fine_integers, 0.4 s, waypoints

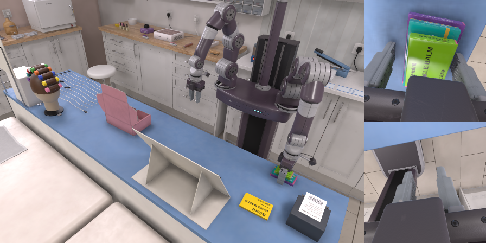R 254 -267 183, -1 0 -100, 0 -100 0, 34. L 327 317 12, 0 1 -100, -100 0 0, 84. Base. Camera 1254 423 860, -65 -51 -57, -62 78 2
25446,-26686,18308,31389,69,-197,3393,32650,31701,1217,-22124,22227,37,8443,0,0,0

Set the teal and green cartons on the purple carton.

25457,-26670,18314,31388,70,-208,3393,32458,31690,1275,-22109,22239,27,6902,2,22,-1
